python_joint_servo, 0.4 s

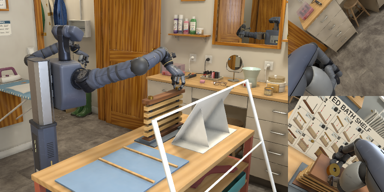R joints 130 62 -120 94 72 -104 101, 525 -474 258, 1 1 -100, 20 -98 0, 20, tips 14 29 124, 24 64 125, 6 63 125, -10 42 56, -22 42 51. L joints 71 97 -43 119 91 -77 23, 422 430 273, 3 0 -100, -100 3 -3, 0, tips 21 -44 80, 17 -47 124, 6 -44 74, -10 -40 66, -22 -39 60. Torso joints 675. Base. Camera -773 -1714 687, 62 74 -26, 77 -64 0
right.servo_j([2.277, 1.074, -2.098, 1.648, 1.261, -1.809, 1.767])
right.gripper.move(0.020)
right.move_thumb(0.014, 0.029, 0.124)
right.move_index(0.024, 0.064, 0.125)
right.move_middle(0.006, 0.063, 0.125)
right.move_ring(-0.010, 0.042, 0.056)
right.move_little(-0.022, 0.042, 0.051)
left.servo_j([1.231, 1.696, -0.746, 2.070, 1.591, -1.348, 0.401])
left.gripper.move(0.000)
left.move_thumb(0.021, -0.044, 0.080)
left.move_index(0.017, -0.047, 0.124)
left.move_middle(0.006, -0.044, 0.074)
left.move_ring(-0.010, -0.040, 0.066)
left.move_little(-0.022, -0.039, 0.060)
torso.move(0.675)
base.move(0.000, 0.000, 0.000)

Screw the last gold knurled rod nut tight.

right.servo_j([2.201, 0.938, -2.088, 1.454, 1.377, -1.995, 2.103])
right.gripper.move(0.023)
right.move_thumb(0.015, 0.026, 0.124)
right.move_index(0.024, 0.066, 0.125)
right.move_middle(0.006, 0.066, 0.125)
right.move_ring(-0.010, 0.041, 0.057)
right.move_little(-0.022, 0.042, 0.052)
left.servo_j([1.232, 1.695, -0.744, 2.070, 1.593, -1.350, 0.400])
left.move_index(0.017, -0.049, 0.125)
left.move_middle(0.006, -0.043, 0.075)
